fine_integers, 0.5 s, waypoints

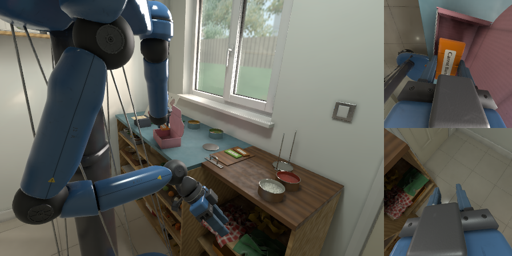R 371 -148 929, 70 -12 -71, -8 -99 9, 39. L 18 694 945, 0 5 -100, 87 50 3, 51. Base. Camera 284 -650 1416, -4 94 -33, 100 6 5
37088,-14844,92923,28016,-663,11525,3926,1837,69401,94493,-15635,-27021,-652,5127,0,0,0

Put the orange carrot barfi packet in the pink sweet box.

37084,-14872,92921,28014,-667,11528,3926,3089,69457,89400,-16110,-26960,69,4606,7,-10,-1
